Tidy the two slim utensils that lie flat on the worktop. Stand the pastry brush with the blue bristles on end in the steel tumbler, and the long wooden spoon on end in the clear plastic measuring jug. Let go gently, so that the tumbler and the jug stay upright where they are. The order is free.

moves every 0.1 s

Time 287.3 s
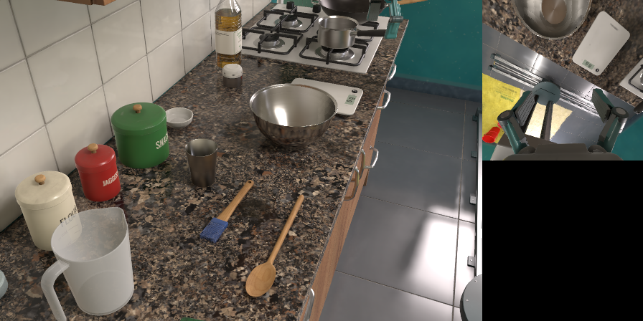C536 R585600520495600504484495599096e611553514

R500500500500500500486
R496503496499499501500
R489507490497496501473
R480512483495493502500
R472517477493491503472
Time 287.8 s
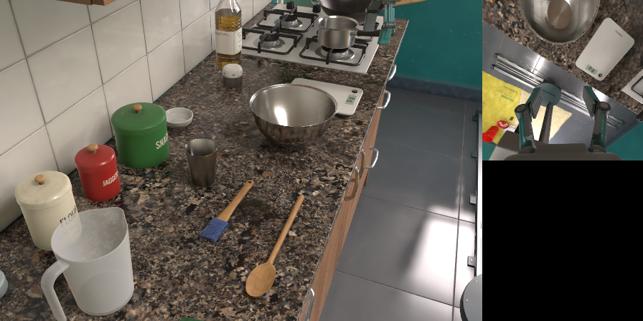C536 R581603517493600500479498598066e609554513

R465520471492489505500
R461523467491487506481
R458525464491486506500
R455527462490485507500
R453528460490484507500
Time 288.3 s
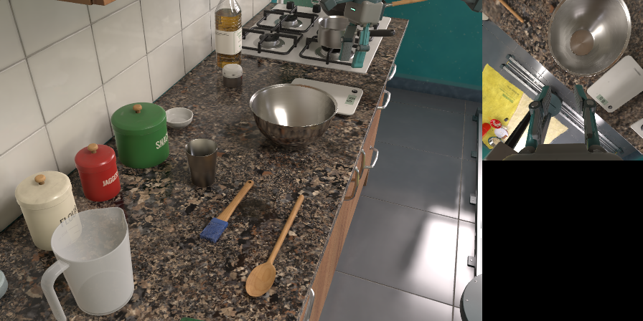C536 R567611505487598487463507593041e598563509

R452529459490484508500
R451530458490484509500
R450531458491484510500
R450531458491484510500
R450531458491484510500
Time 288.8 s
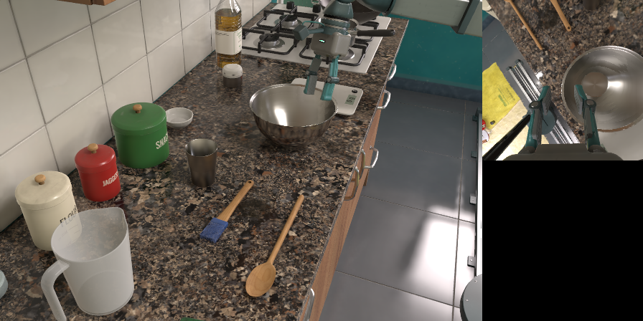C536 R544625486480593469440513579041e582575502

R450532458491484511500
R450532458491484511500
R451533459492485512500
R452534460492486512500
R454534462493486512500
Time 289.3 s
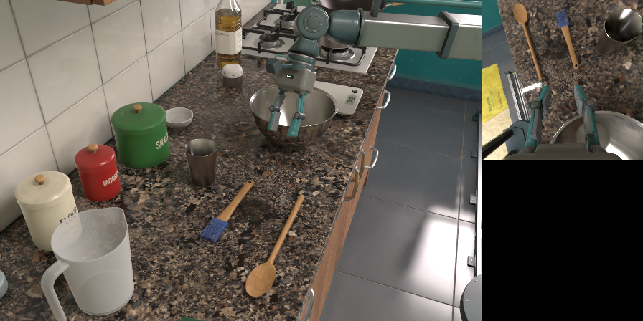C536 R524639469475585454422511562041e565590496

R456533463493487512500
R458532466494488511500
R461530469494490510500
R466528473495491509500
R472525477496493508500
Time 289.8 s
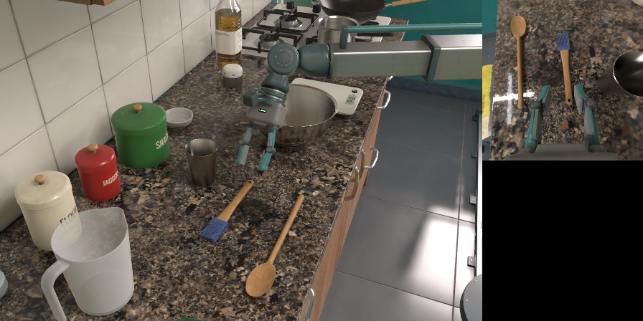C536 R507652456471577443412503548041e550606489

R480519484497495506500
R489511491498497504500
hold
hold
hold
R499511496
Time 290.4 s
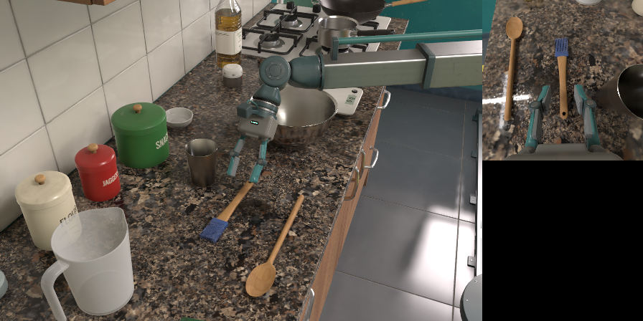C536 R503655452470574440411500545041e546612487

R497521492
R496526490
R495523491500500500460
R497517493500500500460
R498510496500500500460
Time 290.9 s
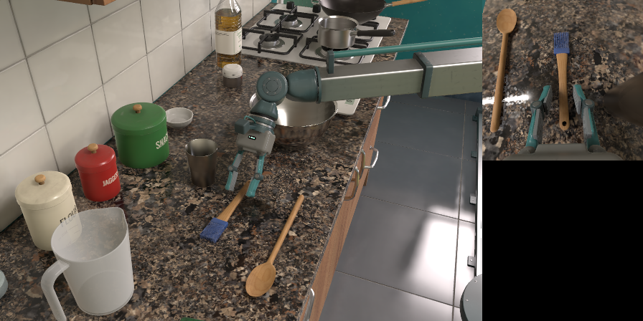C536 R502664449470574440411500545033e544619484

R499505498
hold
R500502499
hold
hold
R500490500
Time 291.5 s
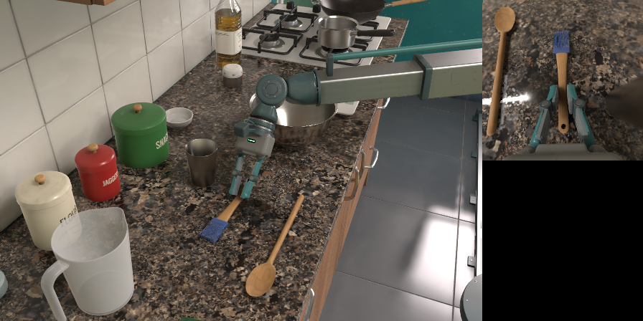C536 R502665449470574440411500545016e544620484

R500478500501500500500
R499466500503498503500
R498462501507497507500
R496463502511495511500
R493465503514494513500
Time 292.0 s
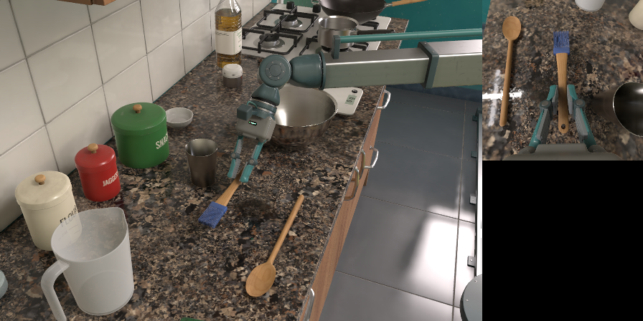C536 R501652449466577445409489541016e545609482

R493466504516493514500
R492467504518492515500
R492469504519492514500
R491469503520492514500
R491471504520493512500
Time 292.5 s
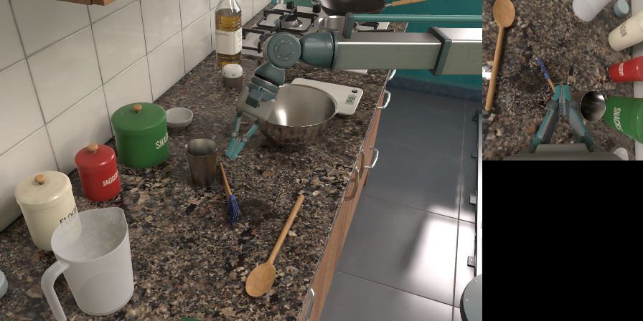C536 R498638451456581462411462524000e548595476

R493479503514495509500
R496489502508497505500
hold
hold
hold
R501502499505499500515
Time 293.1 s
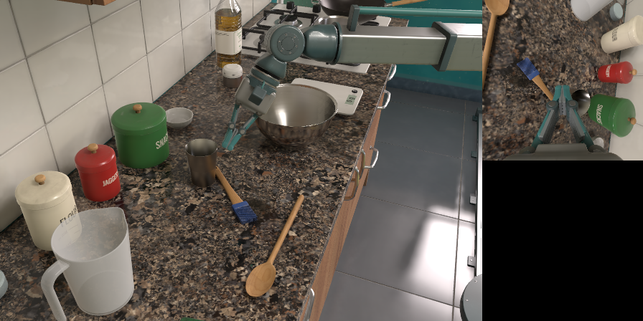C536 R496634452452582468412455517000e548590472

R501505498511498500530
R502509496517497500500
R502511495521496499540
R503513494523496499500
R503514493524496498530
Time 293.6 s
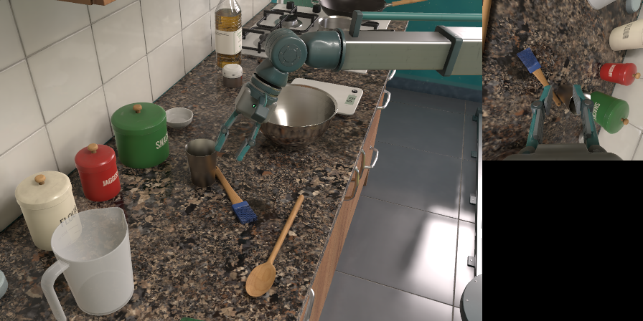C536 R497638450454587485412453503043e548590463

R503515493525496497500
R503515493525496496500
R503516493525496495500
R504517492524496494500
R504517492524495493500
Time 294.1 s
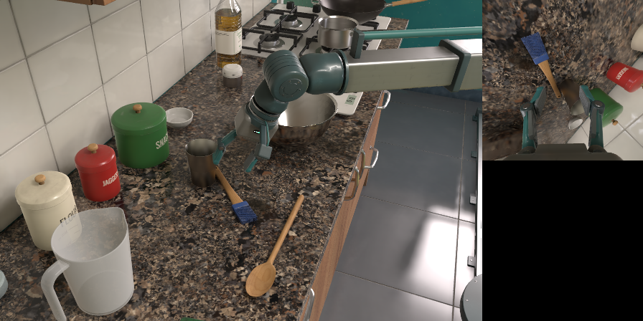C536 R498644447459590514410461482059e546594445

R504516492523495492500
R504516492523496491500
R504516493523496491500
R503516493523496490500
R503514494522496490500
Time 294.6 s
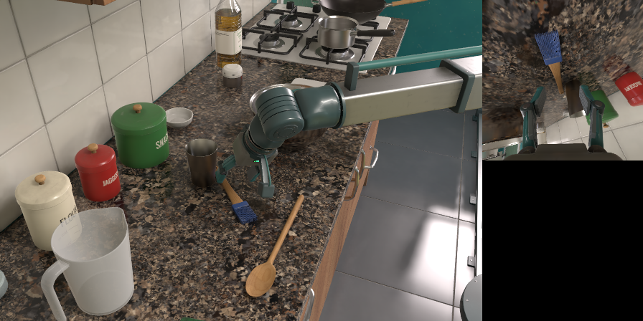C536 R500651444468586540408481466059e542602429

R503514494519496490500
R502513495516497491500
R501509497510498493500
hold
hold
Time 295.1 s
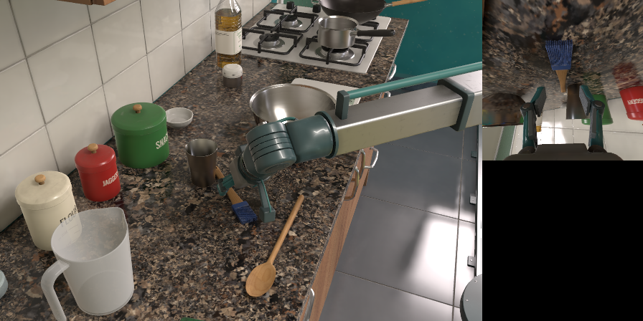C536 R501655442476579556408500460059e538610419

hold
R499511504
R497521508
R496526510
R496523509500500500460
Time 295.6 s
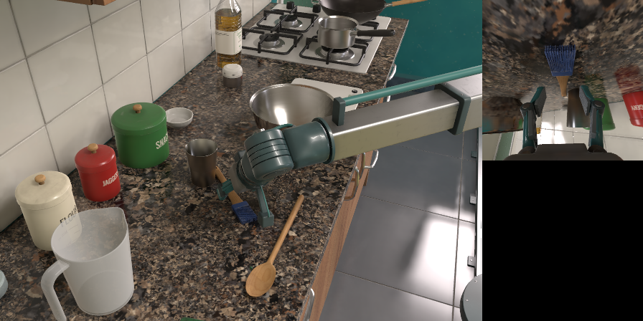C536 R500661444476579556408500460059e537614421

R497515506500500500460
R498510504500500500460
hold
R500503501500500501460
R500501501500500501460
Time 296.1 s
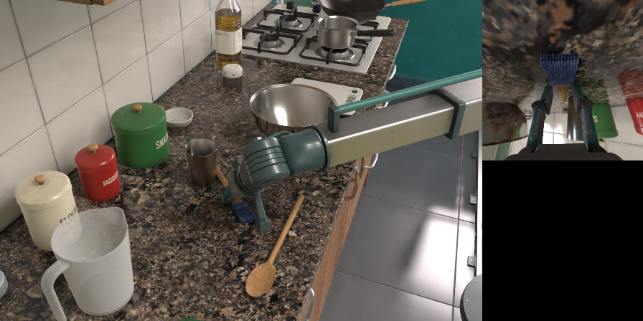C536 R499665446476579556408500460028e536618422

R500500501500500500472
hold
hold
R500500500
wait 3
R500488500
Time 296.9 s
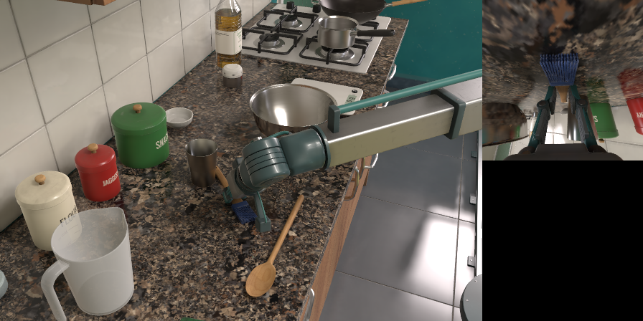C536 R499665446476579556408500460022e536618422

R500476500500500501500
R502465502496502504500
R503462504491504508500
R504461506487506511500
R505462508484507513500
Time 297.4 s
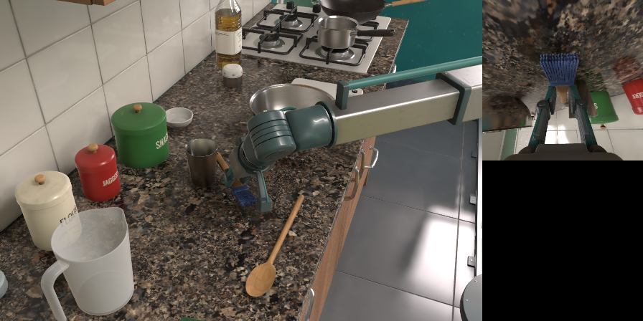C536 R500653447472581551407491464022e539606426

R505463509482508513500
R504465510480509513500
R502466511480509513500
R501467512479509512500
R498467511479508511500
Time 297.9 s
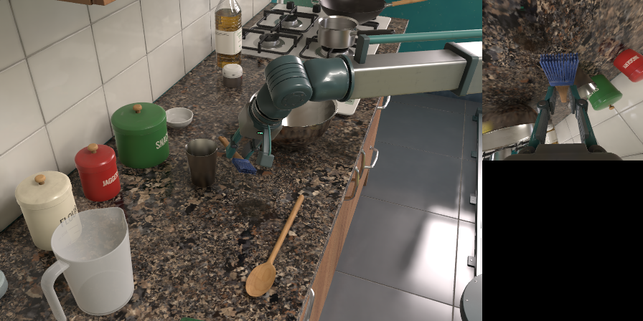C536 R501638451462587532408466482022e547591440

R496469511479508510500
R493470511478508509500
R491472511478508508500
R489472511477508507500
R488473510477508506500
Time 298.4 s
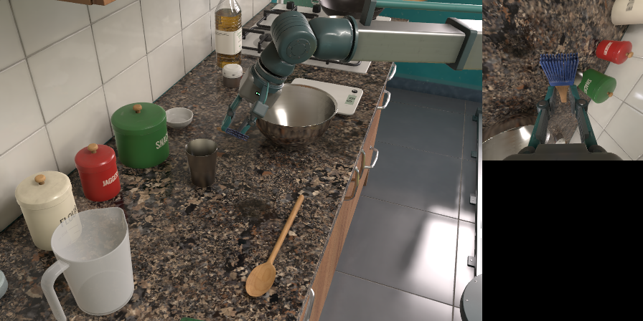C536 R498626456453588510412452505022e550579455

R487474510477508505500
R486475510477508504500
R486475510476508503500
R485477510476508502500
R485479510476508501500
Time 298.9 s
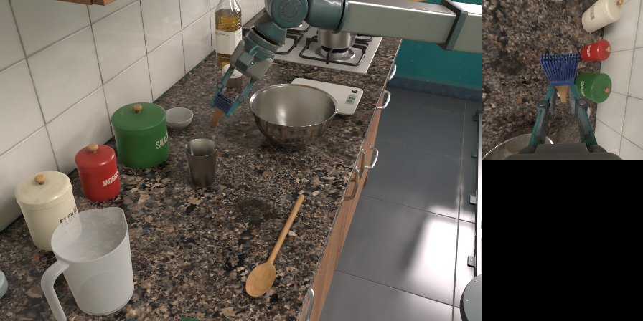C536 R493616460448584487417454531022e547572470

R485480509476508500500
R486482509476507499500
R486485508476507498500
R486488508476507497500
R487491507476507496500
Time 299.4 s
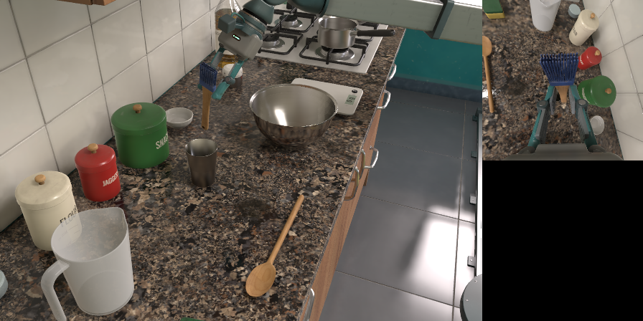C536 R488609463447578467421468552022e542569484

R488494506477507496500
R489496505477507495500
R491499505479506494500
R492501503481505494500
R495502503487503496500
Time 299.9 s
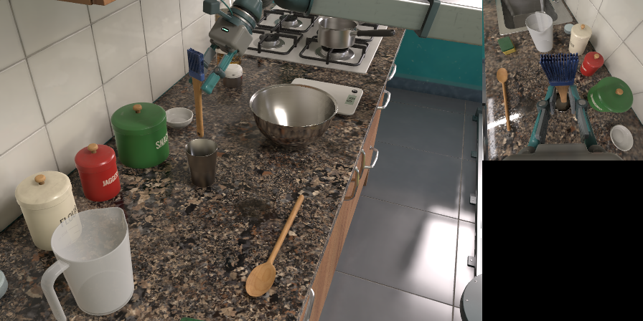C536 R483607465447568448425492566022e537573495

hold
hold
hold
hold
R497513496504500496500
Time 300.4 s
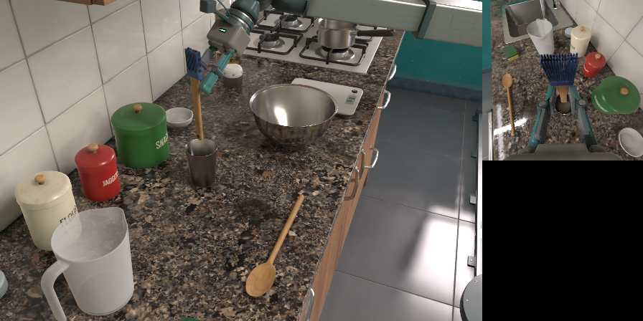C536 R482607466448564444427500568022e536575497

R494526492508500493500
R491540489512500490500
R489547488513500488500
R489551489514500487500
R490551489514500488500
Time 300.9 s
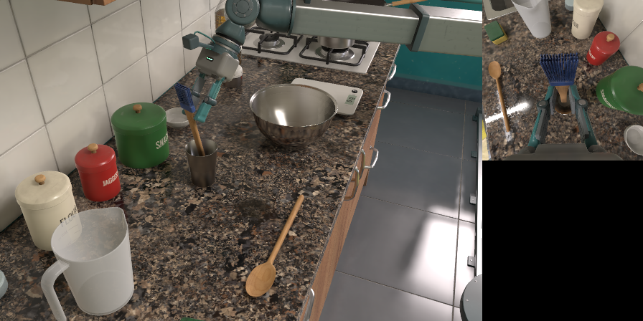C536 R479622462458578454427500568022e528581489

R492543491512500490500
R494533493509500492500
R496521496506500495500
R498512497503500497500
R499505499
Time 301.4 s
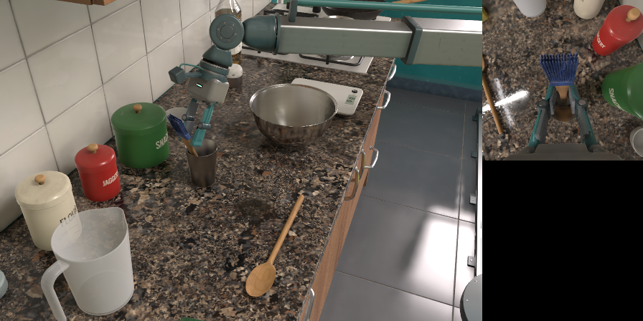C536 R476636459467587464426500568022e520588481

hold
hold
R500500500500500500513
hold
hold
hold
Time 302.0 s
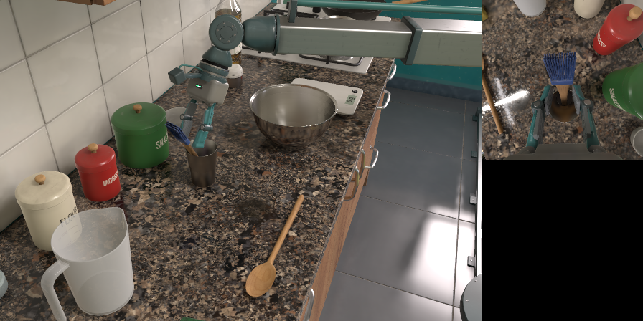C536 R476636459467587464426500568036e520588481

hold
hold
R507496508500500500506
R514491516500500500512
R523486525
R528484527500500500514
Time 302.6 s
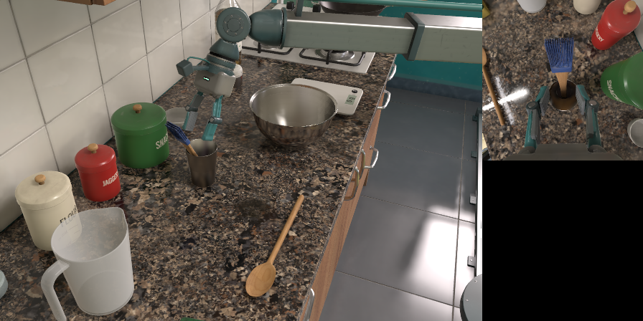C536 R481633464467587464426500568049e523586485

R533489519499498500500
R537496508498496501507
R540505494497494501500
R542512482496493502500
R544518471495491502500
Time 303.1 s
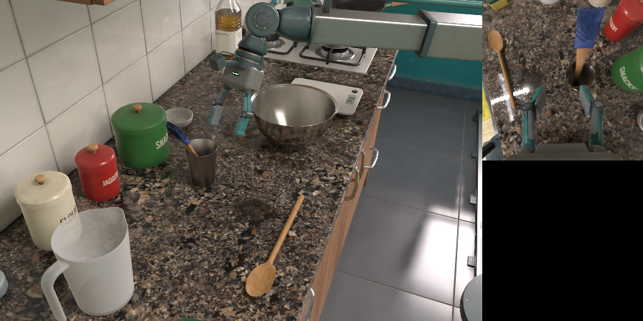C536 R496633464468585459422501563060e538586489

R545522464495490503500
R545524459494490503500
R544527455494490503500
R542529454494490504500
R541529454494490504500
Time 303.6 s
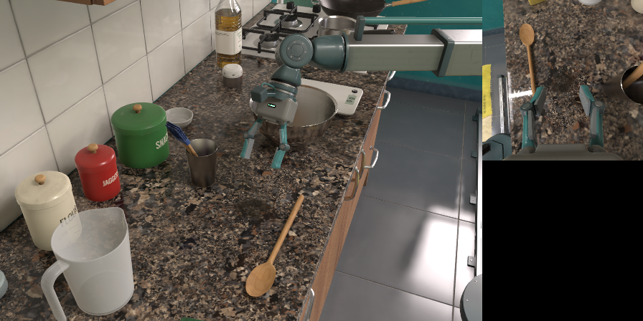C536 R514644447470580448414501551060e554598480

R538528456494490504500
R535527458495491503500
R530525464496493503500
R525522470496494503500
R516514481
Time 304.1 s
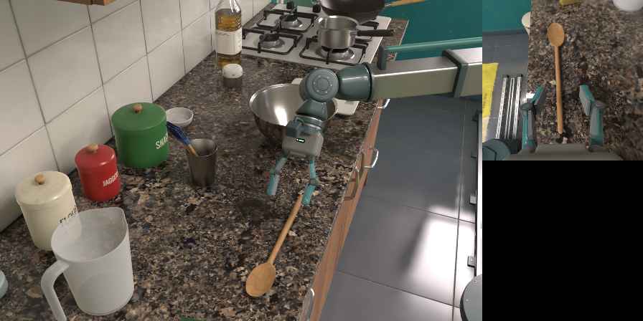C536 R526654432473575440409500542060e567610470

hold
hold
hold
hold
R497512495
R495523490500499500500
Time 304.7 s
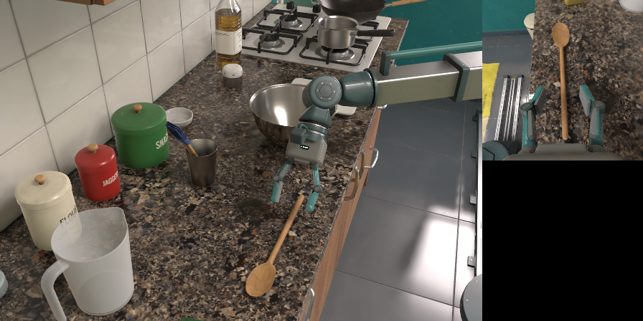C536 R528656430473574439408500540060e568612468

R494528488
R495524490500499500460
R497516494500500500460
R499510496500500500460
R500506498
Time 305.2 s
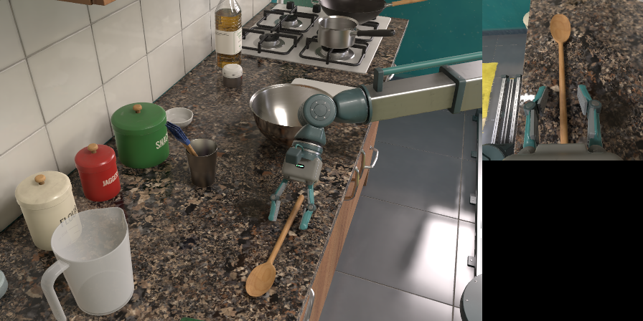C536 R526665426474574438408500539047e566620465

R500503499500500500460
R500501500500500500460
hold
hold
hold
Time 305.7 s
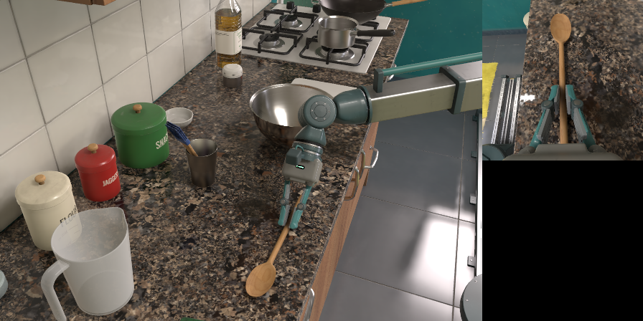C536 R527665426474574438408500539011e566621465

R500489500
R499477499501500500500
R497465499503498503500
R495461498506496507500
R492460498509494512500
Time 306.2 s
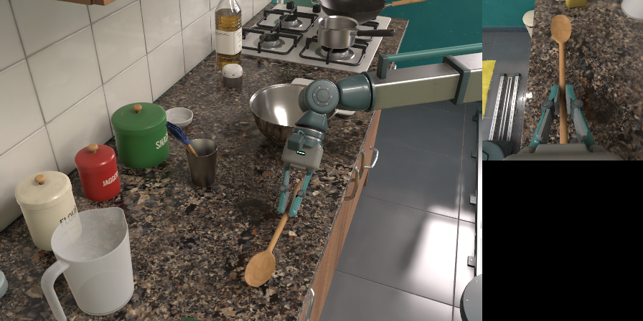C536 R525655425472576441407494537011e566612464

R490462497511493515500
R488463497513492516500
R486464497514491517500
R484464497516490517500
R483464496516490516500
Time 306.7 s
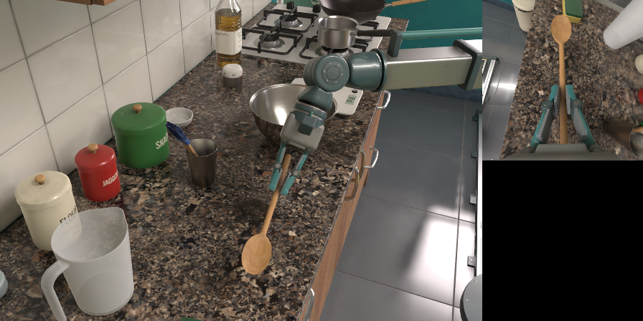C536 R521641424462578451407470523011e567597458

R483465496517490516500
R482465496517490515500
R482466495518490514500
R482465495519490513500
R482466495519490513500
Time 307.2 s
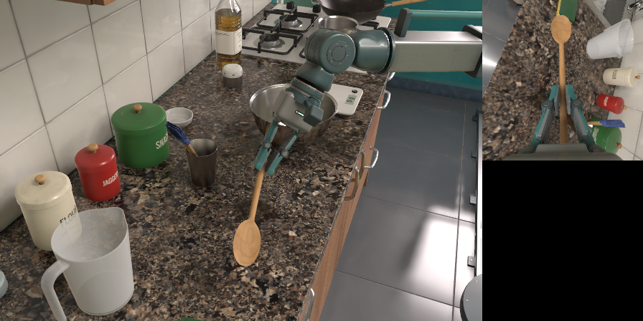C536 R513625422451580466415447497011e565584449

R482466495520490512500
R482466495520490511500
R482466495520490510500
R482466496521490509500
R482467495521490509500
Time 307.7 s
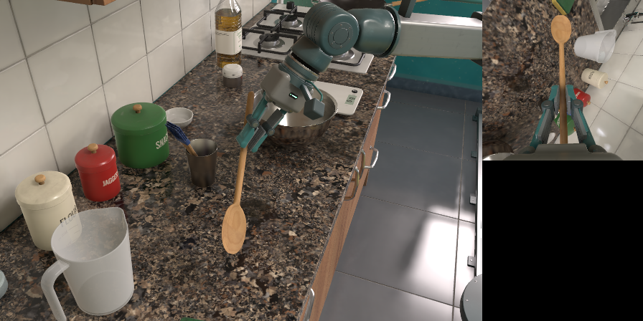C536 R505611421443580482426440468011e562572439

R481466495522490508500
R481467496522490507500
R482467496522490505500
R482467495522490504500
R482468495522490504500
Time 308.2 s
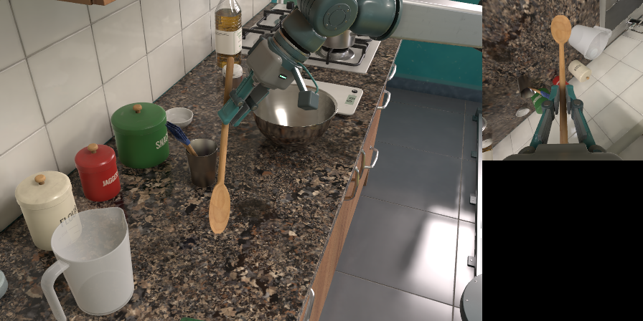C536 R498598419438578498438449440011e556560429

R483469496523490503500
R483469496523491502500
R484469496523491501500
R484471496523491500500
R485473496523491500500
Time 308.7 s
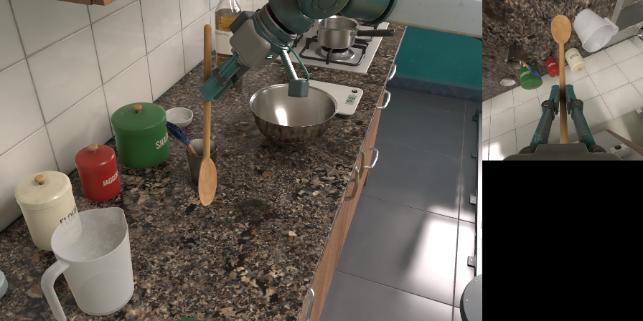C536 R491585417436575515448472419011e550550419

R486474496523491499500
R488476497522492499500
R489480498519493498500
R492485499516494498500
R495490499
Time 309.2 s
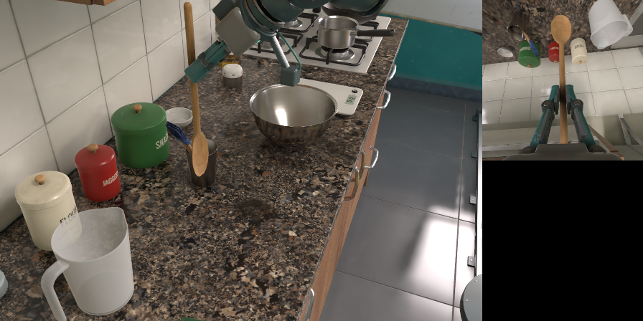C536 R486577416435571528457495410011e545544410

R498495499506498499500
hold
R500500499501500500500
hold
hold
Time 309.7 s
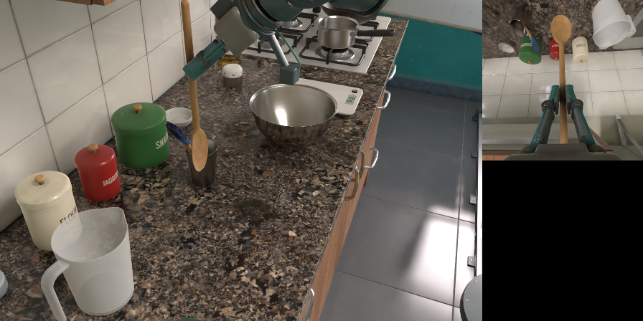C536 R486576416435570530458500409011e545543408

R500500500 B500503499
B500511497
B500522494
B500535491
B500546488
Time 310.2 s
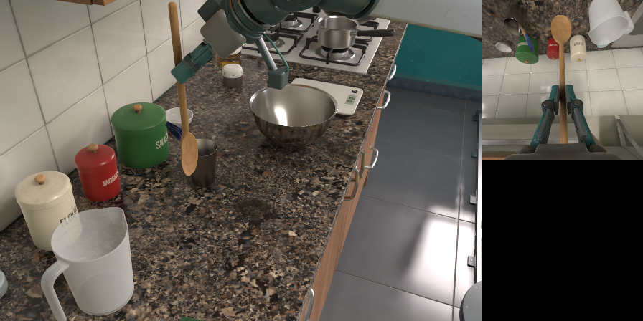C536 R480576412435570531456500410011e540543404

B499555486
B498561484
B498565483
B497567483
B496566483
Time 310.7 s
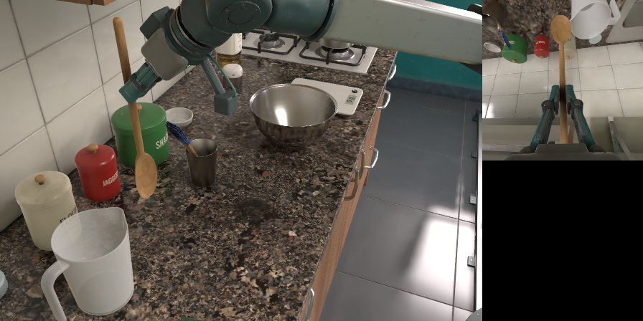C536 R464576396438570535451500413011e524543386

B496564483
B495559484
B495552486
B495542489
B496532491
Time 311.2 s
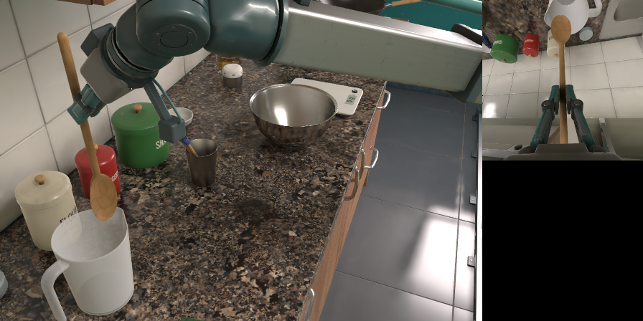C536 R451576384440570539447500415011e509543370

B498521494
B499510497
hold
hold
hold
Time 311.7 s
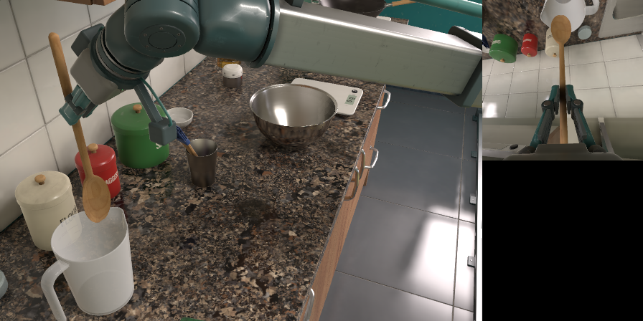C536 R449576383440570539446500416011e506543367

hold
hold
hold
hold
hold
R493505500
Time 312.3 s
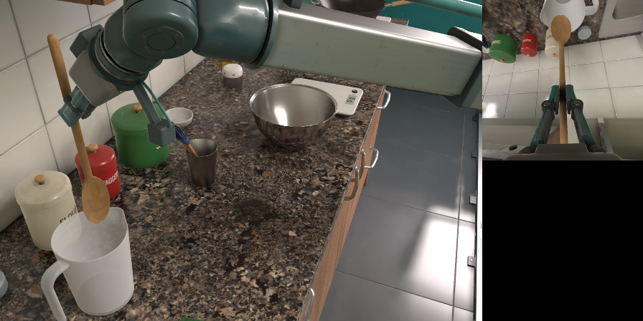C536 R449576383440570539446500416011e506543367

R486511500501500499500
R479516500502500499500
R477518500502500499500
R481521502501500498500
R486527504499500497500
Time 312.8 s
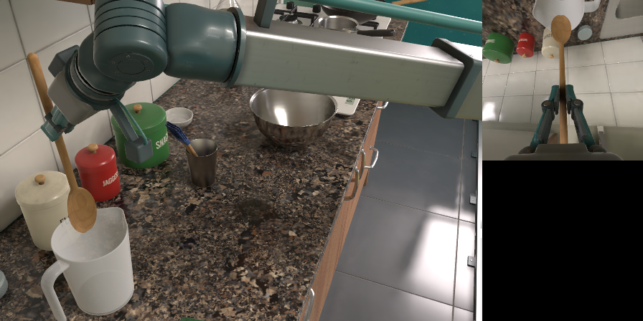C536 R441583383441570540446503416011e499548367

R487538507498500496500
R486548509496500495500
R485554510496500494500
R484558511496500494500
R484558510496500494500
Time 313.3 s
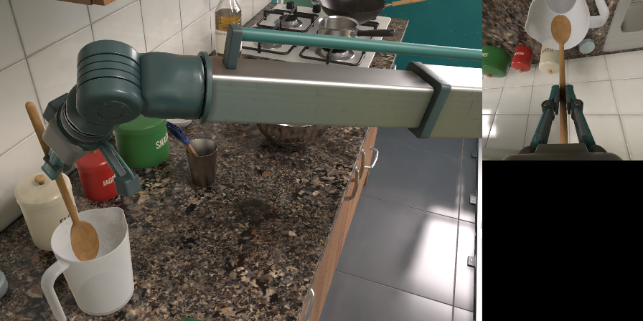C536 R435603387447576537446503416011e490562371

R485557510496500494500
R487546508497500495500
R491534506497500496500
R495520503
R498512502
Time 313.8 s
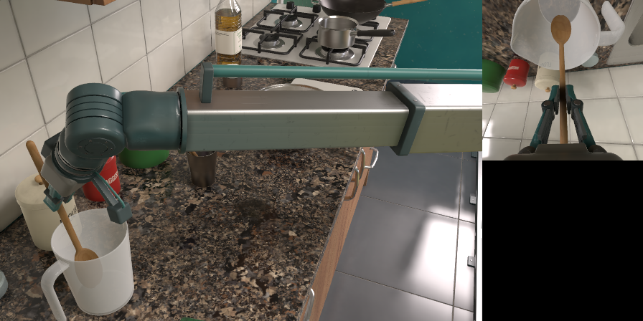C536 R431619390451581534446503416011e483576376

hold
hold
hold
R500502500500500499519
hold
